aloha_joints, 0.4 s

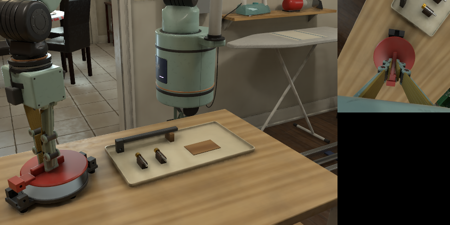R joints -41 60 73 0 48 -164, 749 634 91, -1 -1 -100, -43 90 0, 14. Torso joints 219. Camera 808 1423 538, -41 -82 -40, -89 45 0
[-0.723, 1.044, 1.270, -0.001, 0.837, -2.861, 0.08, 0.219]

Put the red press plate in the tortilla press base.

[-0.718, 1.047, 1.271, 0.003, 0.819, -2.869, 0.00, 0.219]
